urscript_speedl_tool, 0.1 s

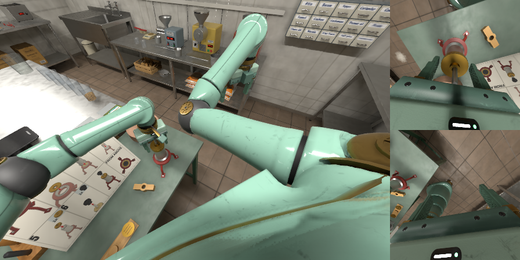R 162 333 446, 0 100 0, 90 0 44, 110. L -167 492 301, 1 100 -1, -85 1 -53, 72. Base. Camera 682, 0 79 62, 100 0 0

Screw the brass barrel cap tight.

speedl(in_tool([0.000, 0.000, 0.000, 0.00, 0.00, 0.00]), a=5) # right
rq_move(0) # right
speedl(in_tool([-0.002, -0.002, 0.005, -0.08, 0.02, -2.05]), a=5) # left
rq_move(89) # left
set_base([0.000, 0.000, 0.00])
